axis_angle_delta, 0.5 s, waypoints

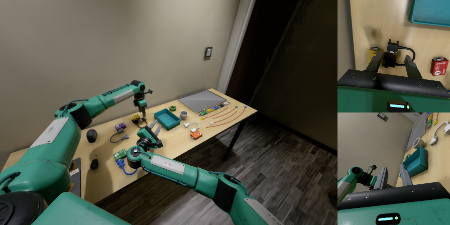R 564 251 159, 100 -2 1, -1 -62 -79, 30. L 725 448 75, -1 0 -100, -60 -80 1, 56. Camera 138 33 598, 75 27 -60, 34 -94 0

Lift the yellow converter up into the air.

right position: 0.7 1.8 0.1; rotation: -0.96 0.20 0.18 1.8
left position: 0.7 5.7 -0.2; rotation: 0.65 -0.07 0.76 0.9
